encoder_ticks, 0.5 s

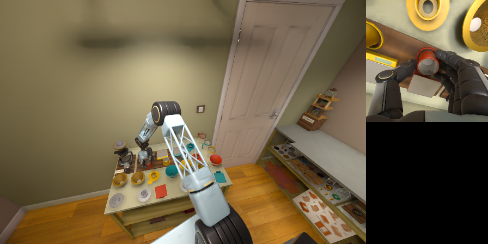R joints 1 59 16 89 -24 35 -67, 783 124 63, 0 0 -100, -8 100 0, 51, tips 0 -35 176, 30 27 177, 0 39 179, -30 28 177. Torso joints 631. Base. Camera 18 163 1000, 73 -38 -58, -46 -89 0
2065,2720,2234,3062,1772,2450,1284,51,0,-35,176,30,27,177,0,39,179,-30,28,177,631,0,0,2048

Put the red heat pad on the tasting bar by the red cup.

2072,2688,2244,3072,1779,2473,1279,68,0,-45,176,30,42,178,0,47,179,-30,43,178,631,0,0,2048
